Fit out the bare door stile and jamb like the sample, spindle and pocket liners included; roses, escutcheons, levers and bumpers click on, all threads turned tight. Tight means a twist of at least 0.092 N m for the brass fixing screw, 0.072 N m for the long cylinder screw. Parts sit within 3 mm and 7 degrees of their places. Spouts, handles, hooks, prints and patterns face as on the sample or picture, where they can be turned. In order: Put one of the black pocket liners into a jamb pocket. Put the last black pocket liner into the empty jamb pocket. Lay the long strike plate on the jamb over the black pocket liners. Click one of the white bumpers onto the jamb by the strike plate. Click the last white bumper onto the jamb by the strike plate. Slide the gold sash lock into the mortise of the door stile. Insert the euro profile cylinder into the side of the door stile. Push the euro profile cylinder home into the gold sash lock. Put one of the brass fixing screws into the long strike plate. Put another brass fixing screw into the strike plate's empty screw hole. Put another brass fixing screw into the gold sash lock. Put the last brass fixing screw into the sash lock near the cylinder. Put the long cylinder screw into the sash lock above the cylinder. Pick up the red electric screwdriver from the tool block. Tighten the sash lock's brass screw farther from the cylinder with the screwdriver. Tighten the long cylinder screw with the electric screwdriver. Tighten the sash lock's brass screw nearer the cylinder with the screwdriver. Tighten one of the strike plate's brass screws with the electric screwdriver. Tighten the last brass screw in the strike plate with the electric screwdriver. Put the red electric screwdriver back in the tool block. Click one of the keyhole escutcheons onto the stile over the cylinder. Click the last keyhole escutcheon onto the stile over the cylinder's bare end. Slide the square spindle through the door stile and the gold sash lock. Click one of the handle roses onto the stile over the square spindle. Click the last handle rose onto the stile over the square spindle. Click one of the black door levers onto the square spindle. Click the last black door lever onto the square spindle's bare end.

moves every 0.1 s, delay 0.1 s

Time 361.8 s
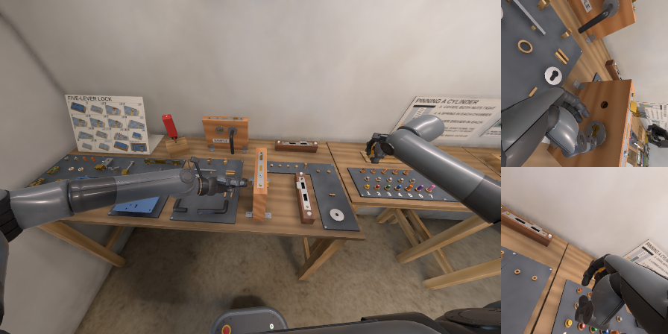C545 R623611375500600499532500595008t518529608i525563609m506544575r487540566e626568262 L494623353600499493495425434036t517479624i526427625m506427624r487460567e391562283

R500500499
R500499499 L500500500
R501499499 L501500500
R502500499
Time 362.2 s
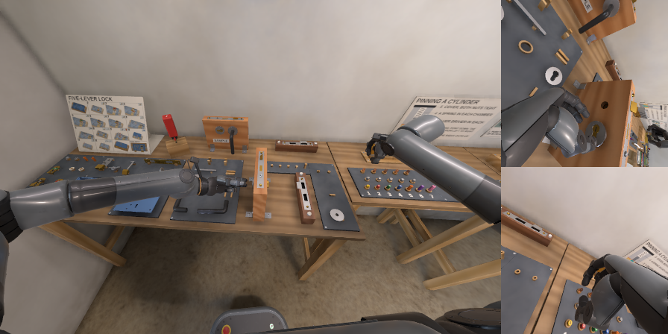C545 R623611375500600499532500595008t518529608i525563609m506544575r487540566e625568262 L494623353600499493495425434035t517479624i526428625m506427624r487460567e391562283

L501499500
hold
Rt499497503i500504505m500500503
Rt499486512i501517514m500505521
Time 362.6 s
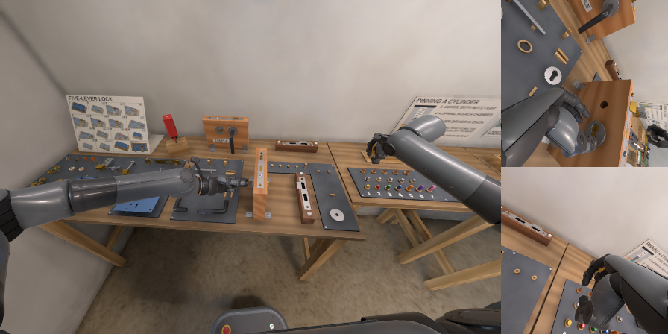C545 R624612375500600499532500595008t518529608i525563609m506544575r487540566e625568262 L494623353600499493495425434035t517479624i526428625m506427624r487460567e391562283

Rt499472515i503533515m500527542
Rt500467511i503534508m500552544
Rt501471503i502525500m500556528
Rm500537508
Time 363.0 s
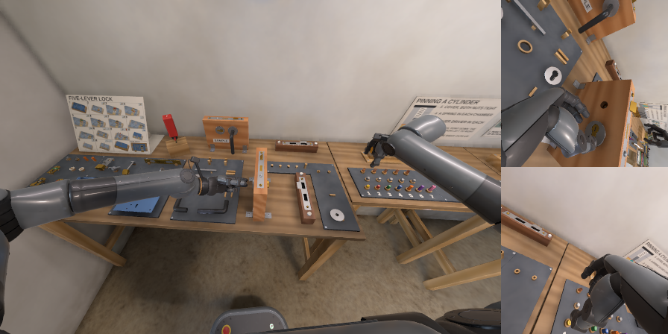C545 R624611375500600499532500595060t516504623i528594626m506566616r487540566e625568262 L494623353600499493495425434035t517479624i526428625m506427624r487460567e391562283

Rt500492498m500519500
hold
hold
hold
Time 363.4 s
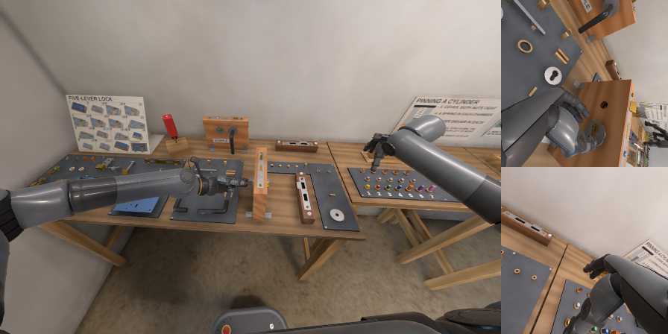C545 R624611375500600499532500595096t517487622i529606623m506606625r487540566e625568262 L494623353600499493495425434035t517479624i526428625m506427624r487460567e391562283

hold
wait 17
R494494500t500510502i499493502m500497500 L495499502500501502500
R488488500t500515502i499488502m500492500 L489498505502502505500
R480479500500501500500t500517502i499485501m500488500 L481496509503503508500e498479502
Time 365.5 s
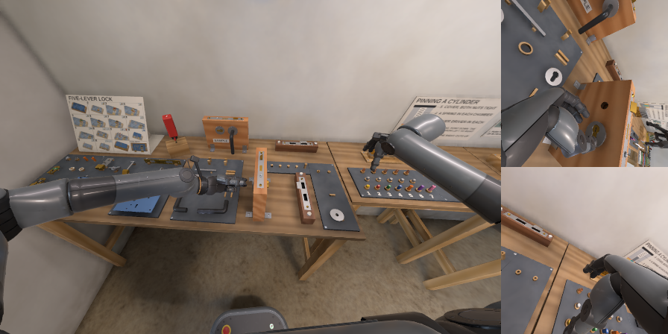C545 R623611375500600499532501595096t517489622i529605624m506607625r487540566e625567262 L494623353600500493496425434035t517479624i526428625m506427624r487460567e391561283

R472473499t500513500m500489499 L475495512504503511500e498474502
R465469499500502500500t500511500i499491499m500489500 L469494515506504514500
R459469499500502500500i499490500m500488500 L467494515506505516500
R454474500500502500500t500508500i499489500m500488500 L465493516506505517500
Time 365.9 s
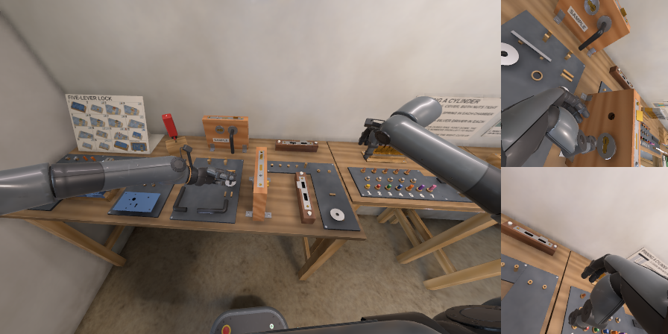C545 R609598375500600500534500594064t517509624i527587625m506591625r487540566e625565264 L482621359597519488505430429035t517479624i526428625m506427624r487460567e390551283

R451480500500503500500i500495500m500489500 L466493516506505517500
R449487500500503500500i500497500m500495500 L466494516506505517500
R447492500500503501500t500499500m500499500e486506526 L467494516506505517500e502482500
R446497500500504501500t500504500i500496500m500499500r500501499e483507528 L466494516507505517500e502484500
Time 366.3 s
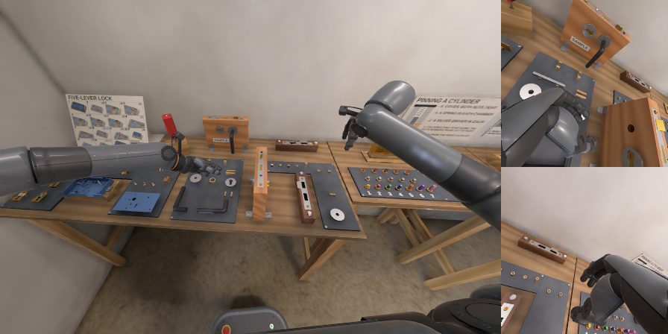C545 R588590375501600500538500592049t517515624i527580625m506580625r487540566e622566273 L467619365588544484516439422035t517479624i526428625m506427624r487460567e390542283

R446499499500504500500t500499500i500499500r500500501 L467494516507505516500e502487500
R447500499500504500500t500505500i500498500m500496500r500500499 L466494515506505516500e502489500
R447500500500505500500t500499500i500501500m500499500r500500501 L467493516506505517500
R446500500500505501500 L468494515506505517500
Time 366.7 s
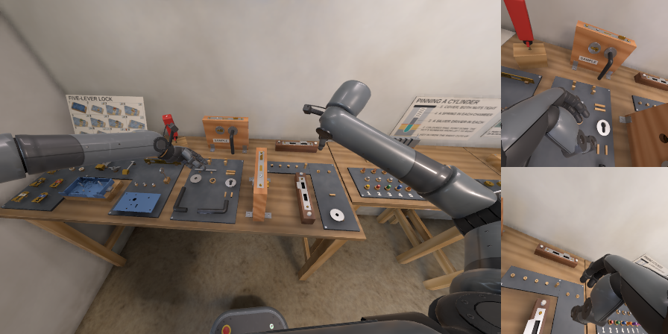C545 R566591375500600500545500590045t517516624i526577625m506578625r487540566e614570285 L451618372574565483523452416035t517479624i526428625m506427624r487460567e391537283

R446500499500506501500 L468495515506505516500
R447500499500506500500 L467494515506505516500
R447500500500507500500 L467495515506505517500
R446500500500508500500e459499528 L468495515507505517500e504493503
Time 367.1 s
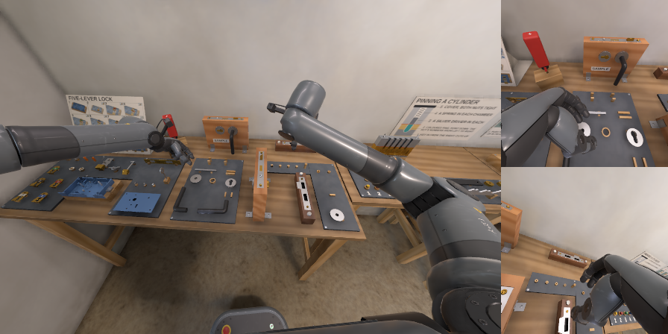C545 R546591375500600500551500586047t517515624i526578625m506578625r487540567e599574299 L438616378557581484526464411035t517479624i526428625m506427624r487460567e392534283

R446500499500508501500e462486526 L468495515507505517500e505493503
R447501499500508501500e465477524 L468494515506505516500
R448502499500508501500e464471522 L468495514506505516500
R449508499500509500500e461472519 L468496514506505517500
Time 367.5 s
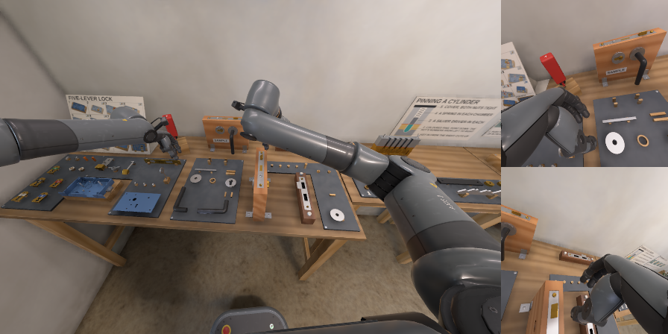C545 R520591375499600500563500578047t517515624i526578625m506578625r487540567e582569310 L422614385531594489526480405035t517479624i526428625m506427624r487460567e394532284

R450516499500510500500e459474515 L468495515507505517500
R456527499501510501500e460481511 L471496513506504515500
R462534500501511501500e463484506 L475497511505503512500
R469541500501511501500e464491503 L482498508504502509500
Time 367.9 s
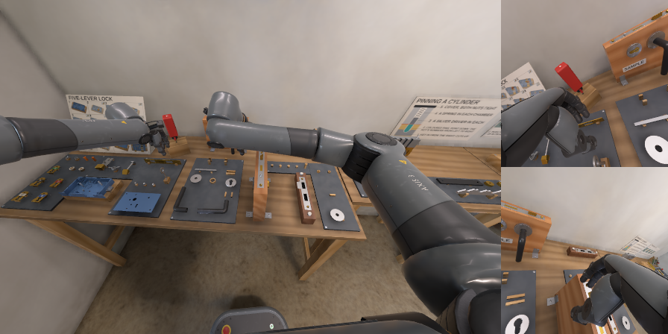C545 R500600375500600501574500567047t517515624i526578625m506578625r487540567e565558317 L408613391508600496522495403035t517479624i526428625m506427624r487460567e395531285

R475544500501510501500e465504500 L489499505502502506500
R477547499500510501500e464518496 L495499503501501503500
R477547499500510501500e463523492
R479543499501509501500e465521490
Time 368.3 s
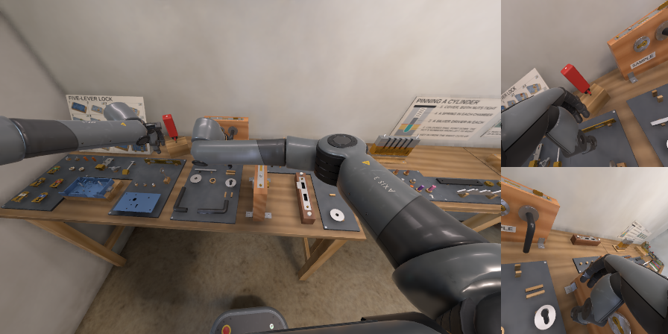C545 R488619375499600501584500555047t517515624i526578625m506578625r487540567e549560317 L403612394500600499520499402035t517479624i526428625m506427624r487460567e395532286

R482536499501507501500 L500500499
R488525499501505500500
R493515499500503500500
R496507500
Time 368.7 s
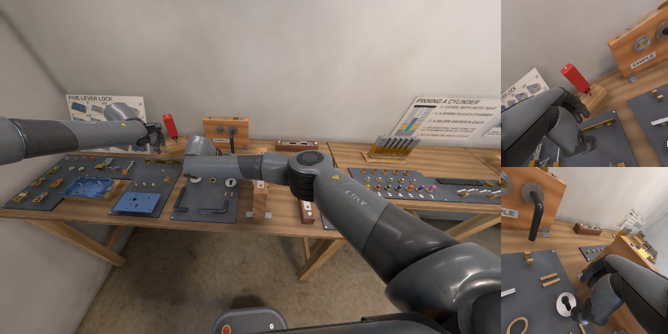C545 R482633374499600502589500546047t517515624i526578625m506578625r487540567e535567313 L403612393500600499520499402035t517479624i526428625m506427624r487460567e396532286

R499504500
hold
R500500500
hold
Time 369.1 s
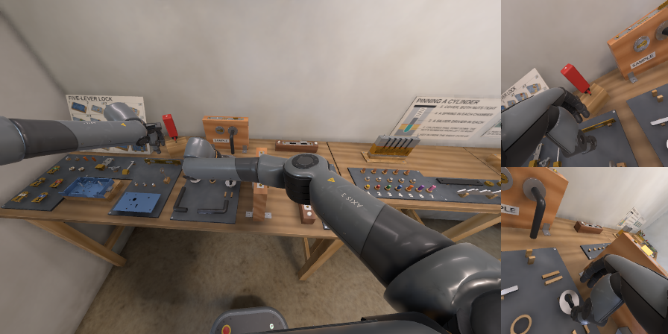C545 R481635374499600502589500546047t517515624i526578625m506578625r487540567e532568312 L403612393500600499520499402035t517479624i526428625m506427624r487460567e395532286

hold
R500500500500501500500
hold
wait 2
R500506500
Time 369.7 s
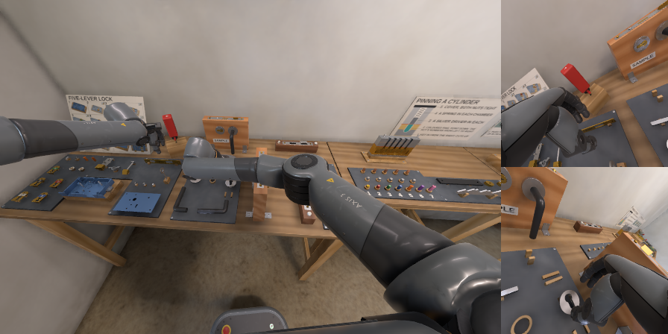C545 R481635375499600502589500545047t517515624i526578625m506578625r487540567e532569311 L403612393501600499520499402035t517479624i526428625m506427624r487460567e395532286

R500513501499499499500
R499519501
R499521501499500499500
R499518500499500500500
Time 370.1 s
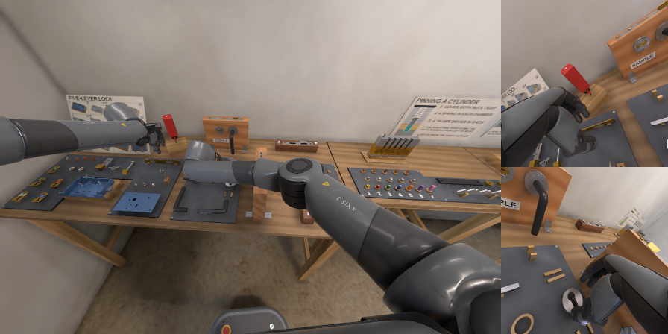C545 R481639375500600501589500546047t517515624i526578625m506578625r487540567e529571310 L403612393500600499520499402035t517479624i526428625m506427624r487460567e395532286

R500511500e494500498
R501506500e498496501
R500503500e497496500
Re498497500
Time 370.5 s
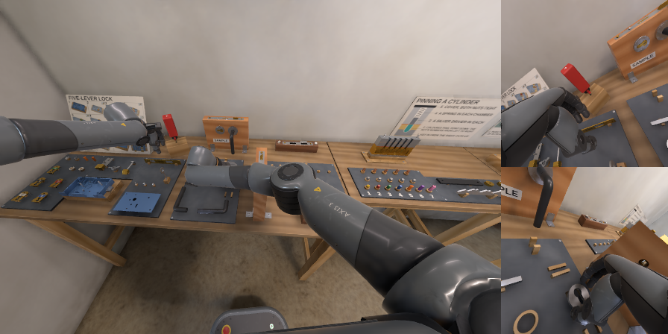C545 R481645375500600500589500546047t517515624i526578625m506578625r487540567e526572308 L403612393501600499520499402035t517479624i526428625m506427624r487460567e395532286

R500500500
hold
hold
Rt500503500i500497500m500497500
